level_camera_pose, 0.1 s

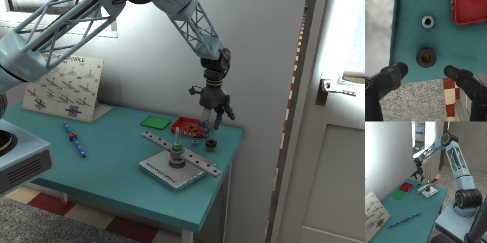R 118 571 1076, 0 100 0, 56 0 83, 59, tips 0 -42 176, 30 125 157, 0 40 178, -30 122 159. Camera 669, 0 45 89, 100 -1 0
R530643519500600500556500583059t500500500i500500500m500500500r500500500

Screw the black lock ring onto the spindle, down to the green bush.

R530645519500600500556500583060i500499501r500504496
